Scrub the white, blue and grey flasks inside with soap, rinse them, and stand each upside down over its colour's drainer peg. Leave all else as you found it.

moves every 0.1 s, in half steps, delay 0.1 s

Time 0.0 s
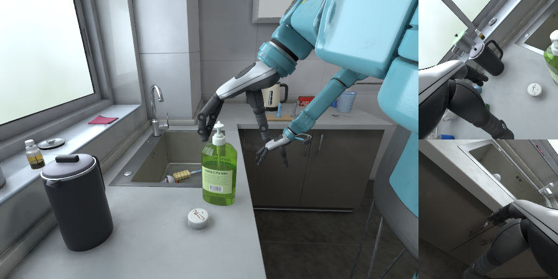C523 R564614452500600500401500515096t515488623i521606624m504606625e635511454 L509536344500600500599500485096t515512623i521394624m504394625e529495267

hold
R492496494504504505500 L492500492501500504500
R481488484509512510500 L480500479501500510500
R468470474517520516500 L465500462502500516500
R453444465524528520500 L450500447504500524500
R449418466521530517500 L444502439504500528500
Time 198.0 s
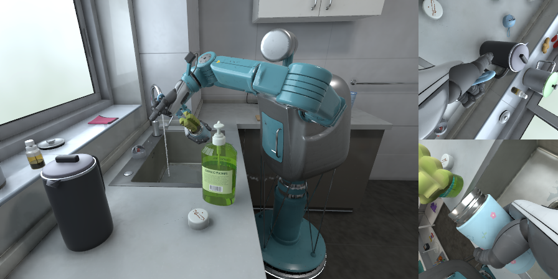C523 R493583463593517466468583455027t516522622i521568623m505561624e493531550 L448533399400500499500407536000t565404579i523455560m504456556e548518365

hold
hold
hold
hold
hold
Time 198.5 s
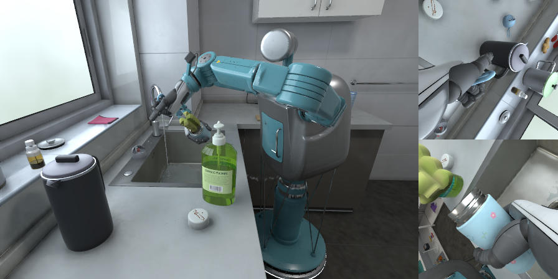C523 R493583463593517466468583455027t516522622i521568623m505561624e493531550 L448533399400500499500407536000t565404579i523455560m504456556e548518365

hold
hold
hold
hold
hold
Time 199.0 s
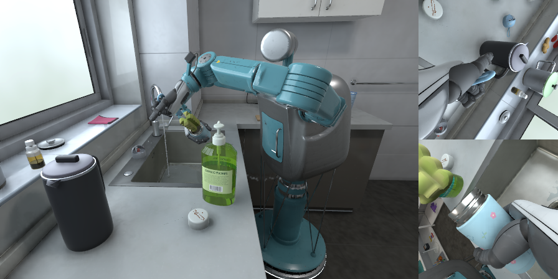C523 R493583463593517466468583455027t516522622i521568623m505561624e493531550 L448533399400500499500407536000t565404579i523455560m504456556e548518365

hold
hold
hold
hold
hold
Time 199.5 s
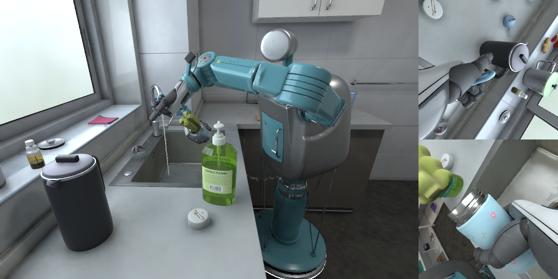C523 R493583463593517466468583455027t516522622i521568623m505561624e493531550 L448533399400500499500407536000t565404579i523455560m504456556e548518365

hold
hold
hold
hold
hold
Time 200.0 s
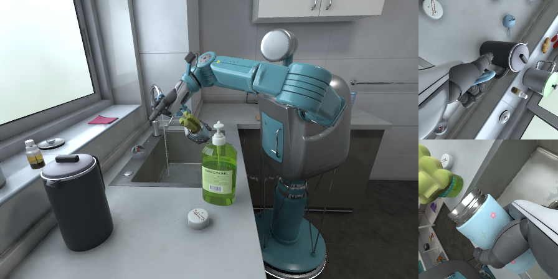C523 R493583463593517466468583455027t516522622i521568623m505561624e493531549 L448533399400500499500407536000t565404579i523455560m504456556e548518365

hold
Rt502531490i500488498m500487494
hold
hold
hold
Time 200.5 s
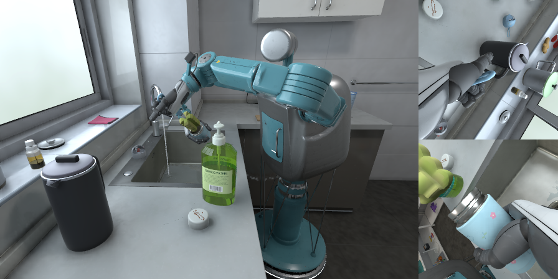C523 R493583463593517466468583455027t515522622i522569623m505561623e493531550 L448533399400500499500407536000t565404579i523455560m504456556e548518365

hold
hold
hold
hold
hold
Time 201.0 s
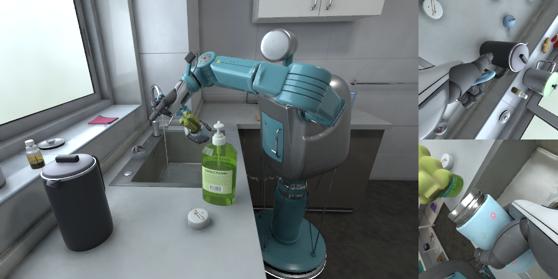C523 R493583463593517466468583455027t515522622i522568623m505561623e493531550 L448533399400500499500407536000t565404579i523455560m504456556e548518365

hold
hold
hold
hold
hold
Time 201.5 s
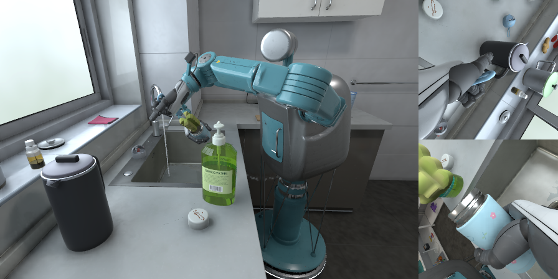C523 R493583463593517466468583455027t515522622i522568623m505561623e493531549 L448533399400500499500407536000t565404579i523455560m504456556e548518365

Rt504531491i499488498
hold
hold
hold
hold
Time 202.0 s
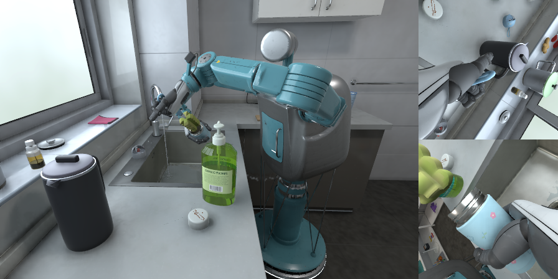C523 R493583463593517466468583455027t516522622i522569623m505561623e493531550 L448533399400500499500407536000t565404579i523455560m504456556e548518365

hold
hold
hold
hold
hold
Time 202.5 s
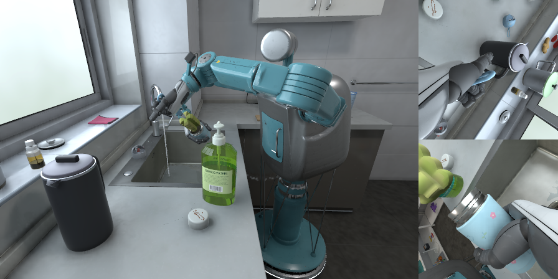C523 R493583463593517466468583455027t516522622i522569623m505561623e493531550 L448533399400500499500407536000t565404579i523455560m504456556e548518365

hold
hold
hold
hold
hold
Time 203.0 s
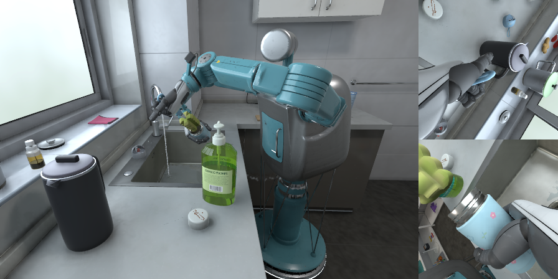C523 R493583463593517466468583455027t516522622i522569623m505561623e493531550 L448533399400500499500407536000t565404579i523455560m504456556e548518365

hold
hold
hold
hold
hold
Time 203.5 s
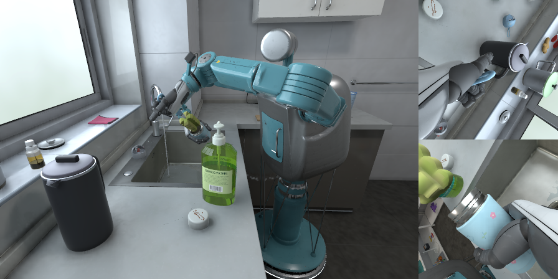C523 R493583463593517466468583455027t516522622i522569623m505561623e493531550 L448533399400500499500407536000t565404579i523455560m504456556e548518365

hold
hold
hold
hold
hold
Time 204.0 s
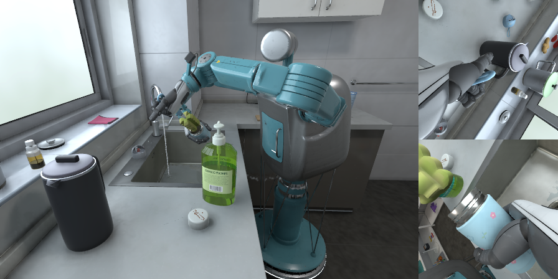C523 R493583463593517466468583455027t516522622i522569623m505561623e493531550 L448533399400500499500407536000t565404579i523455560m504456556e548518365

Rt504531490m500488495
hold
hold
hold
hold
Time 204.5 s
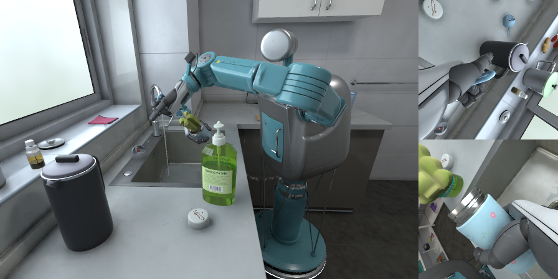C523 R493583463593517466468583455027t516523622i522569623m505561623e493531550 L448533399400500499500407536000t565404579i523455560m504456556e548518365

hold
hold
hold
hold
hold
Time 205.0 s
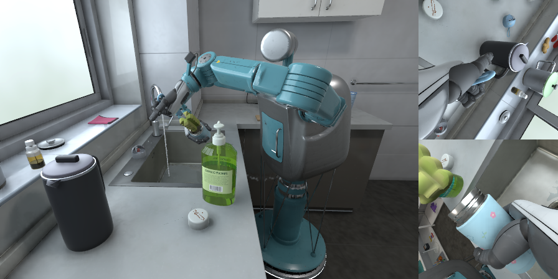C523 R493583463593517466468583455027t516523622i522569623m505561623e493531550 L448533399400500499500407536000t565404579i523455560m504456556e548518365

hold
hold
hold
hold
hold
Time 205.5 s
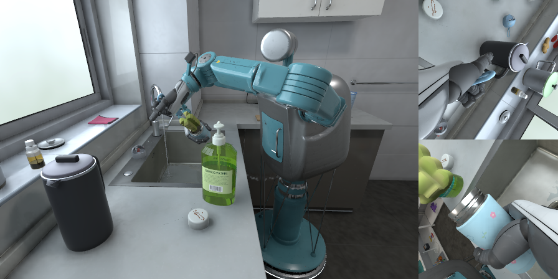C523 R493583463593517466468583455027t516523622i522569623m505561623e493531550 L448533399400500499500407536000t565404579i523455560m504456556e548518365

L488506509499502498500
L478514518e482496517
L486520525
L501518527
L510518528
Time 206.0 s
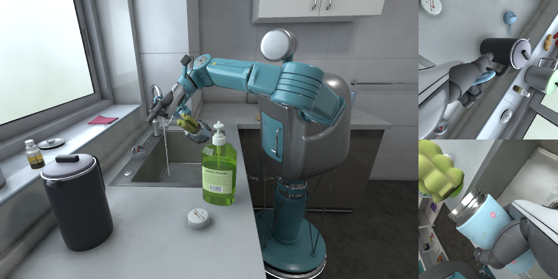C523 R493583463593517466468583455027t516523622i522569623m505561623e493531549 L445535403400500500500407537000t565404579i523455560m504456556e545518368

L512520530
L514528538
L517534547
R500498500 L520542557m501496496
L522548565i500499497m501498498
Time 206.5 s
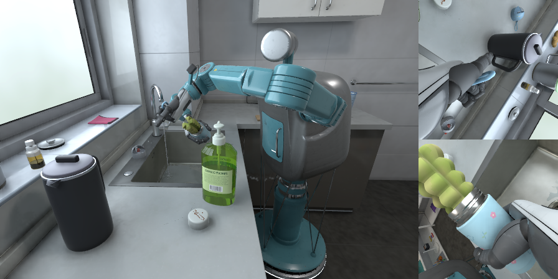C523 R493583463593517466468583455027t516523622i522569623m505561623e493531550 L449542412400500500500407537000t565404579i523455560m504456556e541519370

L523552570
L524552572i500497495m501495496
L519538555500500500500
L513524534
R502500499501500502500 L512516520502496501500
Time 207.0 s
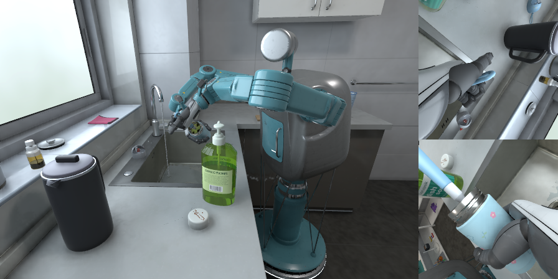C523 R493583463592517466468583455027t516523622i522569623m505561623e493531550 L454553428400501501500407537000t565404579i523455560m505456556e533522379

R500500500502504506500 L512516515500490500500
R498504499509520526500 L509518504488478478500
R496506495517534545500 L503518495479468454500
R496500495513526538500 L500512500483480461500
R497496497503506512500 L495508505498500484500
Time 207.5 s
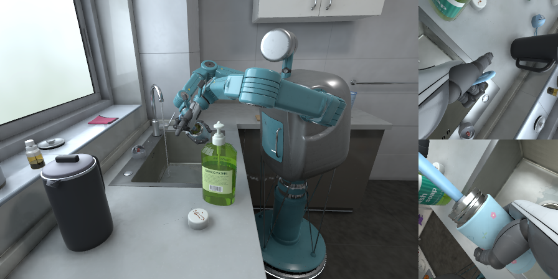C523 R492585462583534456449579466027t516523622i522569623m505561623e496522553 L456559430402515487481412543000t565404579i522455560m505456556e528521388

R499494498492482477500 L492500508515520517500
R502490501482464451500e469588471 L494490514529536544500
R504488505479454439500e468604444 L502478516532540562500
R503486503477454440500i499487497m500489496e475602424 L511474511528536565500
R501490504483470461500e490564447 L515478508514520544500
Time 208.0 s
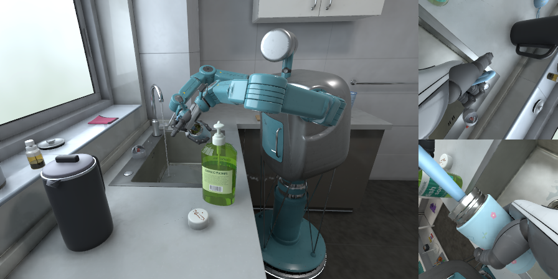C523 R493583463594511469474584453027t516523622i522569623m505561623e492534548 L455557433400496506506406533000t565404579i522455560m505456556e532525379

R501494502495492489500 L512488505500502516500
R499500498508516523500 L502502501485482483500
R498506494518534549500 L494518493475466453500
R496506495521544563500e527396561 L493526489472460435500
R495506495519542561500e535388536 L497528488478462434500e476480550
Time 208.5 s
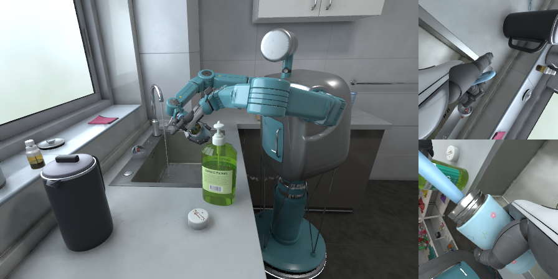C523 R493582464596506472480585451027t516523622i521568623m505561623e492534548 L457555434401487507514407534000t565404579i522455560m505456555e532524380

R495502495511528539500 L500524492492476455500e480490547
R497498497503508512500 L501516496506490484500e495498512
R500496500494482479500e499500498 L501498502518510522500e515506465
R501490502484462450500e467594470 L502480508525526553500
R502486499477452438500e463628454 L508468514523534568500
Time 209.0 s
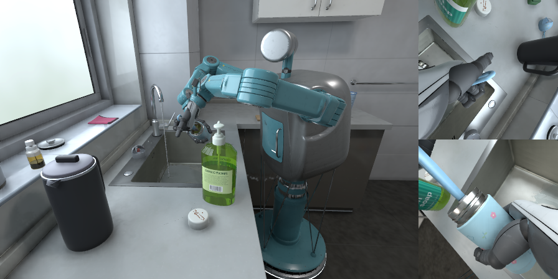C523 R492585463583534456449579465027t516523622i521568623m505561623e496520552 L456561431402518491480410540000t565404579i522455560m505456556e529522386

R500492506477456438500e473618433 L512466522516536566500
R501490504483470461500 L510474520506528544500
R502494499494490487500 L503490512495512514500
R499500496506516523500 L492510502485488475500
R496506495516534550500 L488526493481470445500
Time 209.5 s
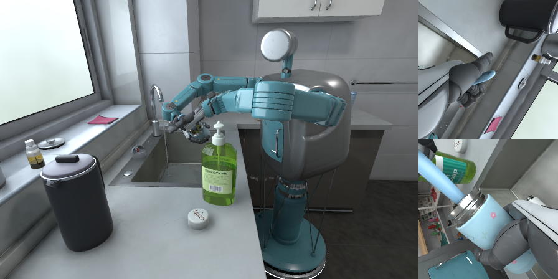C523 R493581464598494480494584446027t516523622i521568623m505561623e491541542 L457552435404477515527408529000t565404579i522455560m505456555e535526375

R496506495521544563500 L493534483483460432500
R496506493521544561500e535388536 L502536479486456435500e479484543
R495502495511528539500e526422512 L508524483495468460500e477496546
R497500497503506512500 L509508493504482491500
R500496500492482477500 L505486505508506529500
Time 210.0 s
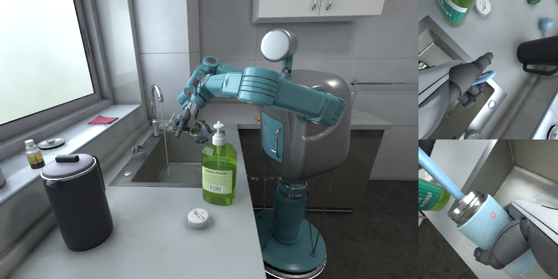C523 R492585462579539454444576469027t516523622i521568623m505561623e497519554 L456562430404524487473413540000t565404579i522455560m505456556e528521389

R502490501482462451500 L502470514512526557500
R501488502479454437500 L502464522514542565500
R502488501477454440500 L504468528512548559500
R502490501483470461500 L502482522508536535500
R502494501491488484500 L497496513503520512500
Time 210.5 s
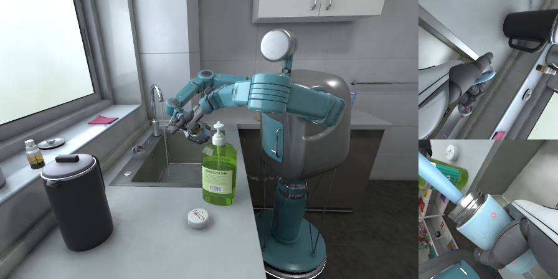C523 R493582464596506473481585451027t516523622i521568623m505561623e491539544 L456554434401488507514407534000t565404579i522455560m505456555e534524377

hold
hold
hold
hold
L501502502
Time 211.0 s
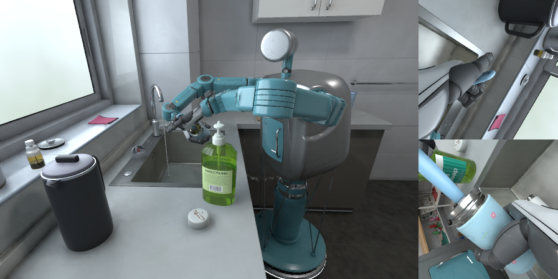C523 R494581465598493481495584446027t516523622i521568623m505561623e491542542 L456552437405478520528408529000t565404579i522455560m505456556e535526374

hold
hold
R496500495507518525500e507452531 L497518488495480472500
R496506493516536552500 L494534479489460445500
R495504495522544565500 L502532477486450435500
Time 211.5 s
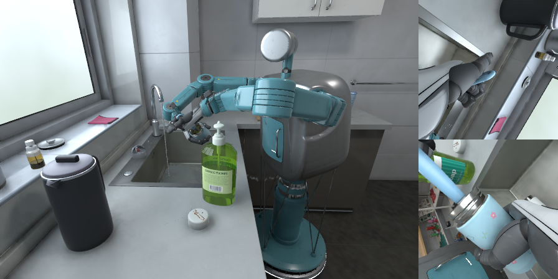C523 R493582464597500476488584448027t516523622i521568623m505561623e491539544 L455554435402485515519407531000t565404579i522455560m505456555e534524376

R494506493521544561500 L510530476485450440500
R496502493511528540500 L514514484488464464500
R499498496503506512500 L510496497492484494500
R500494500492482477500 L501482512499512527500
R502492501482464451500e469588471 L494472522507536550500
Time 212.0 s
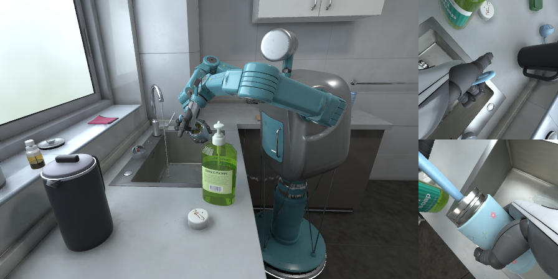C523 R492585462579540454443576469027t516523622i521568623m505561623e497519554 L457561429404521483474412540000t565404579i522455560m505456555e528518390

R502490501479454437500i499488498m500488495e468608443 L493472527516550558500
R504486501477454440500e474602422 L497476526521552554500
R502490501483470459500e488566443 L502490516519536532500
R500494500492490488500 L502502499512510507500
R499500498506514523500 L500504477497478480500
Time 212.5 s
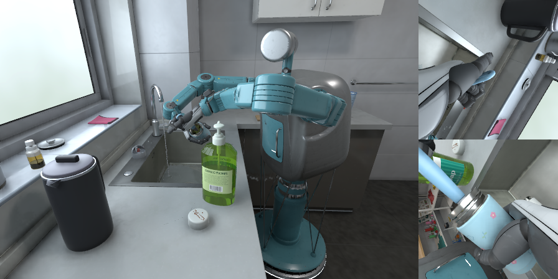C523 R493581464598495480494584446027t516523622i521569623m504560623e491541542 L456553436404480518525407528000t565404579i522455560m505456556e535524375

R498506494516534550500 L497500453483452459500
R496506495521544561500 L494490439473446445500
R496508495521544561500 L486482435471456441500
R496504495513528538500e527424515 L481480447484478457500
R499500498503506510500t502531491 L483482469497500482500
